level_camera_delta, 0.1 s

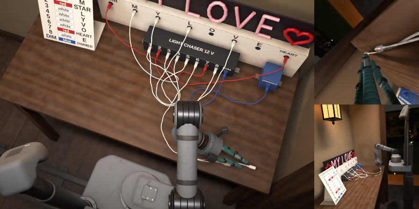R 330 1475 322, 82 50 -27, -47 86 17, 26. Base. Camera 1522, -1 93 36, 100 1 0

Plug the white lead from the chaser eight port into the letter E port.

R526506491500501500500 B500500500
